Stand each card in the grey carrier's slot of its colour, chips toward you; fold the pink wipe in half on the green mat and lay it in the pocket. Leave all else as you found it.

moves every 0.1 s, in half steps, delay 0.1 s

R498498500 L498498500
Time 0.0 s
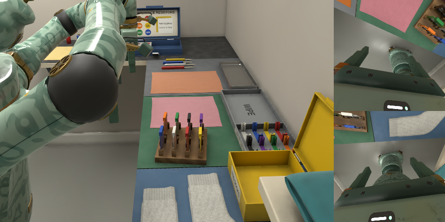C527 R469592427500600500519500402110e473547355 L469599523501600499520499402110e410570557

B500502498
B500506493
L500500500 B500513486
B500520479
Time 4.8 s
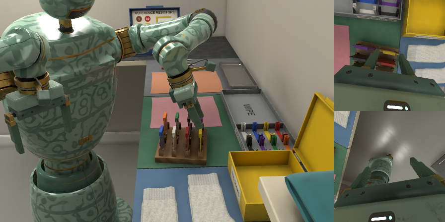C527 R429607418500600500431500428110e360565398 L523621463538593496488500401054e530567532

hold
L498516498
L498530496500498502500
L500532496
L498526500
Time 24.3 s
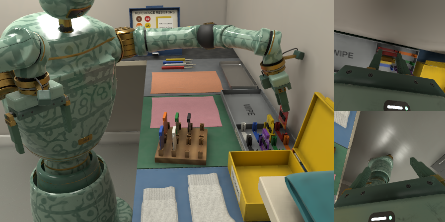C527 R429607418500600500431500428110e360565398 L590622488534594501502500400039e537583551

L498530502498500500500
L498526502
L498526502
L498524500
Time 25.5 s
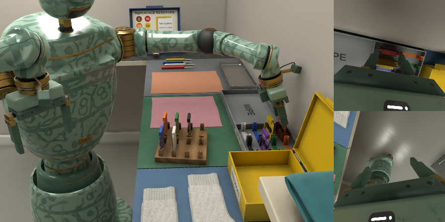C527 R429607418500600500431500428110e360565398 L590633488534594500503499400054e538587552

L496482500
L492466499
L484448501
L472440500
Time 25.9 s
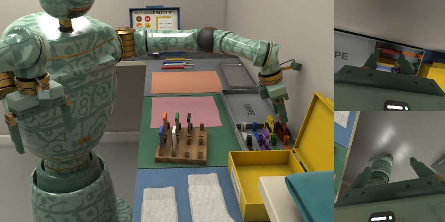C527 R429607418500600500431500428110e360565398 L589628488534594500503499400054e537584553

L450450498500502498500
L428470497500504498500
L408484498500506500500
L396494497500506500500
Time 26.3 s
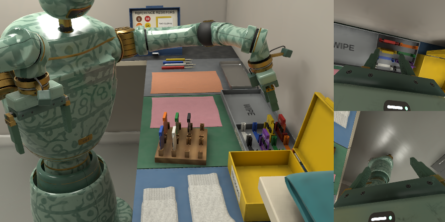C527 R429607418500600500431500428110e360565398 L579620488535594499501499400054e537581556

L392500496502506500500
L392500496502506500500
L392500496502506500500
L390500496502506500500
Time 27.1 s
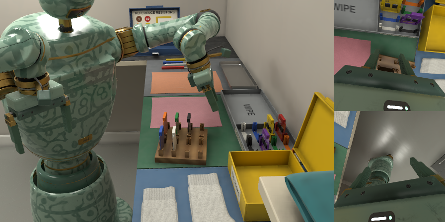C527 R429607418500600500431500428110e361565398 L534619486538593496491500400054e536571557

L422512497
L438516498
L464512499
hold
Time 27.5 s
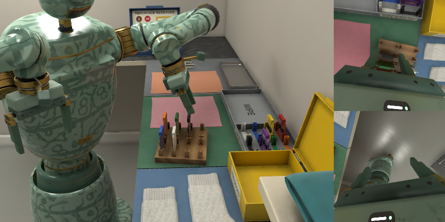C527 R429607418500600500431500428110e361565398 L517622485538592496489500401054e534566549

hold
hold
L498512502500502498500
L498524502500502496500
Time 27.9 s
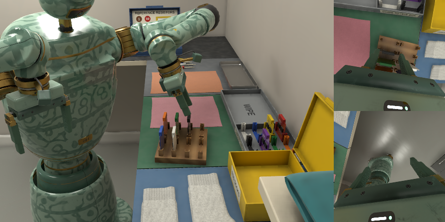C527 R429607418500600500431500428110e361565398 L516622485538593496489500401054e534566549

L498528502
L498524500
L498516500
L500510502
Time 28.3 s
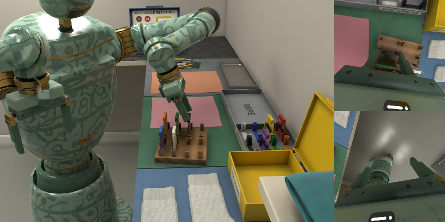C527 R429607418500600500431500428110e360565398 L516627485539592496488500401054e534569547

L500504502
hold
L498500500500500500477
hold
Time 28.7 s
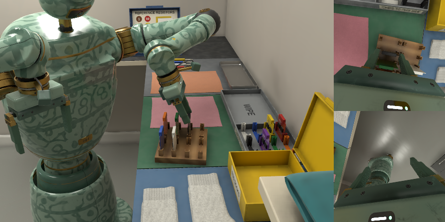C527 R429607418500600500431500428110e360565398 L516629485539592496488500401054e534570547

hold
hold
L500496500
L500484500
L498466500
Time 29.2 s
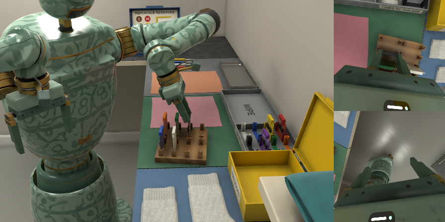C527 R429607418500600500431500428110e360565398 L516628485539592496488501401039e534569547

L496450502
L498442500
L506440496
L519446491500498500500e494482506
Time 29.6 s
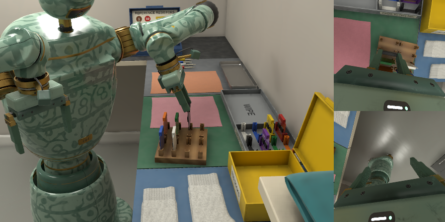C527 R429607418500600500431500428110e360565398 L516618485539592496488500401039e533563549

L543466483500494502500
L568486473500492504500
L583496466500490504500
L587498464500490502500
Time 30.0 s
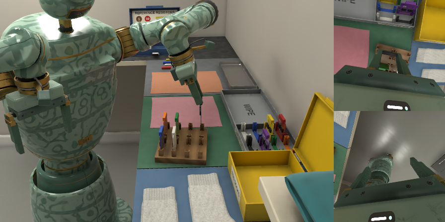C527 R429607418500600500431500428110e361565398 L527612480537593498493500400039e532562549

L587502464500490502500
L587504464500490502500
L580510468500492500500
L572516471500494500500e502534468
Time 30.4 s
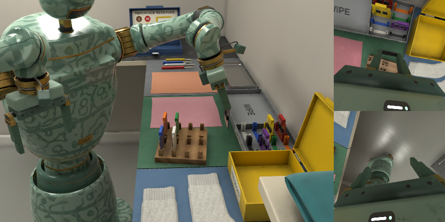C527 R429607418500600500431500428110e360565398 L545612473534594501501501400039e533567545

L560524474
L552532478
L548536479
L541536481498500498500
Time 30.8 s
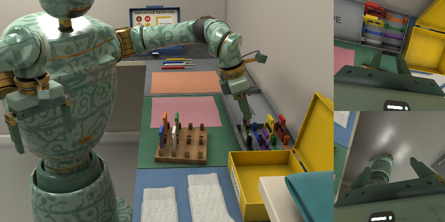C527 R429607418500600500431500428110e360565398 L559619467533594502503501400039e533576537

L525522488
L508508497
hold
hold
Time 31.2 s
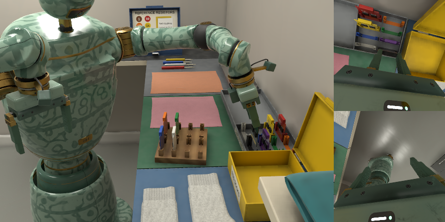C527 R429607418500600500431500428110e360565398 L563622465534594502503501400039e533578536

L496512502498500500500
L494526502
L496530502498500502500
L498528500
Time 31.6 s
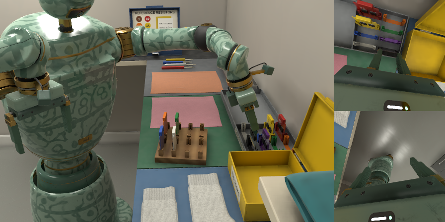C527 R429607418500600500431500428110e360565398 L562626465534594501503500400039e534580537

L498526500
L496524500
L496518500
L496512500
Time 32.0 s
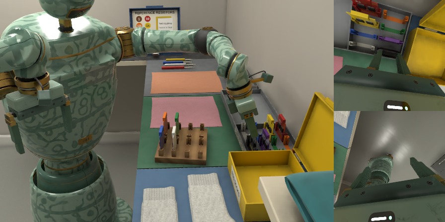C527 R430607418500600500431500428110e361565398 L562631466534594500503499400039e534583537

L496506500
L496502500500500500515
hold
L498500500
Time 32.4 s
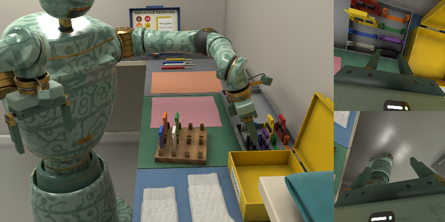C527 R429607418500600500431500428110e360565398 L562633465534594501503500400054e534584537

hold
L498496502
L496482502
L494468502
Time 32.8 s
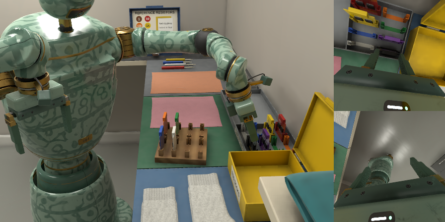C527 R429607418500600500431500428110e360565398 L562631465534594500503499400054e534583537

L486452501
L474442500
L456450499500502500500
L436468498500504500500
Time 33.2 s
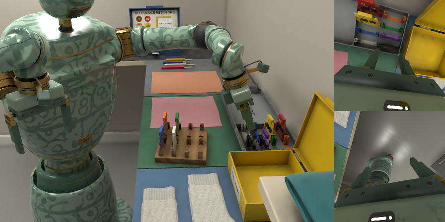C527 R429607418500600500431500428110e360565398 L556621465534594500502499400054e534576537

L418484498500506498500
L406494499500508498500
L400498499502510498500
L400500499502508498500
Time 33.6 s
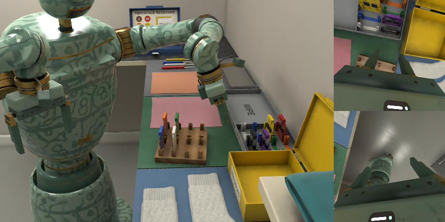C527 R429607418500600500431500428110e360565398 L537619465536593498496499400054e532571537

L398500499500508498500
L400500499500508498500
L408502500502508498500e480482465
L416506498
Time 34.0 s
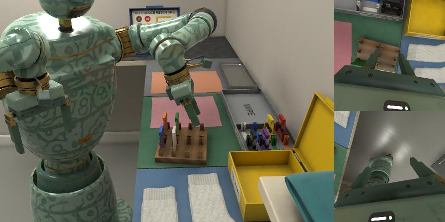C527 R429607418500600500431500428110e361565398 L518619465538592496491500400054e529566533

L430514499500502500500
L446516502
L468510502
hold
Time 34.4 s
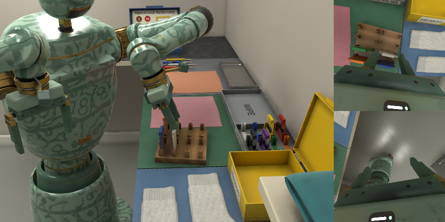C527 R429607418500600500431500428110e361565398 L505622464538592496490500401054e526563526

hold
hold
hold
L496510502500502500500
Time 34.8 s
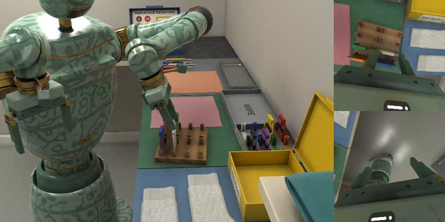C527 R429607418500600500431500428110e360565398 L504622464538592496490500401054e525563525

L496524502
L496526502500502500500
L498522502
L498516502
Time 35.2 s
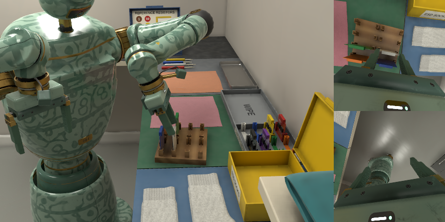C527 R429607418500600500431500428110e360565398 L504627464538592496488500401054e526566524

L500508500
hold
L500500502
L500500502500500500477
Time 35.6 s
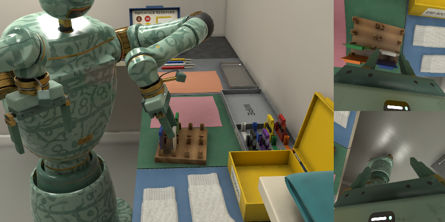C527 R429607418500600500431500428110e360565398 L504629464538592496488500401054e526567524

hold
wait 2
L498496500
L498480500
L498462500
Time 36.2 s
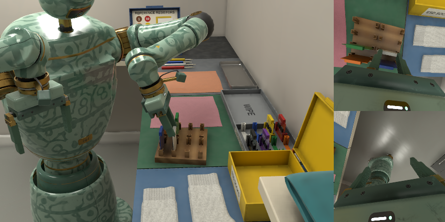C527 R429607418500600500431500428110e360565398 L504629465538592496488500401039e526567524

L498442502e485452509
L500432502e481442515
L515438509500498500500
L537454517500496500500
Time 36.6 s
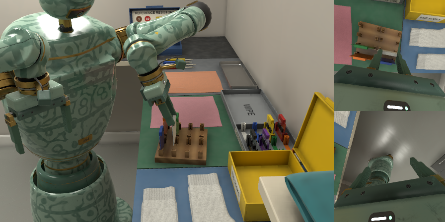C527 R429607418500600500431500428110e361565398 L503617465538592495488500401039e523558526

L568474527500494502500
L590490536500492502500
L600498539502490502500e534530561
L602500539502490502500
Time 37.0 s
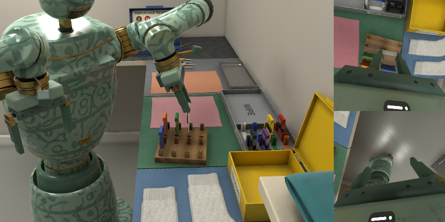C527 R429607418500600500431500428110e360565398 L517611470537593497492500400039e527557537

L602500539500492502500
L599502541500492502500
L594506537500492502500
L584512532500492500500
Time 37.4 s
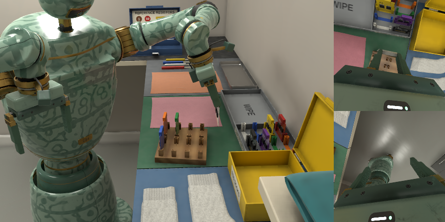C527 R429607418500600500431500428110e360565398 L539612478534594500499500400039e533564550

L570522529
L560532524e512544523
L555540522e513552517
L547540519500500500500
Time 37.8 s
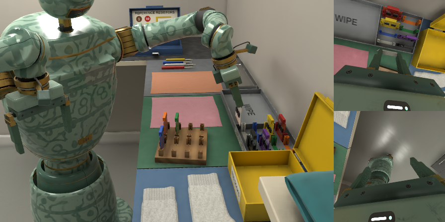C527 R429607418500600500431500428110e360565398 L555616485534594501502500400039e536571556

L527524512
hold
L498498500
hold
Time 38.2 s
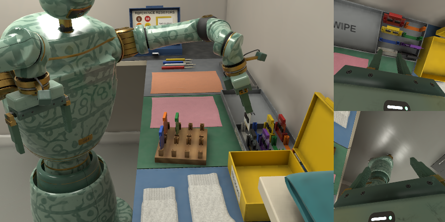C527 R429607418500600500431500428110e360565398 L562622487534594501502500400039e537577558

hold
hold
L498510502
L498522504498500500500
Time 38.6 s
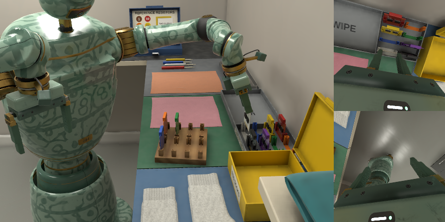C527 R429607418500600500431500428110e360565398 L562622487534594501502500400039e537578558

L498528504
L498528502
L498526500
L498524500
